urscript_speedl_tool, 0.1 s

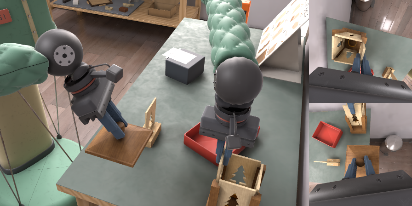R -75 487 528, 50 87 -6, -12 0 -99, 23. L 154 547 496, 0 100 0, -93 0 37, 4. Camera 1511, 0 62 78, 100 0 0

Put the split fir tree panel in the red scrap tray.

speedl(in_tool([-0.002, -0.002, -0.005, 0.00, 0.00, 0.00]), a=5) # right
rq_move(254) # right
speedl(in_tool([0.000, -0.001, -0.177, 0.00, 0.00, 0.00]), a=5) # left
rq_move(255) # left
